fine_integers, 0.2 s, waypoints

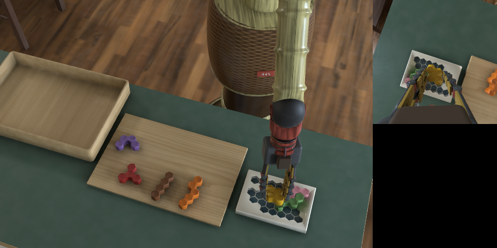R 708 -54 89, 21 -2 -98, -2 -100 2, 46. Camera 1428 -314 1350, -61 2 -80, 5 100 -1
70797,-5373,8864,31022,-238,3361,4626

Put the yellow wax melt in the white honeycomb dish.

73584,-1700,8043,31256,1543,1448,3837
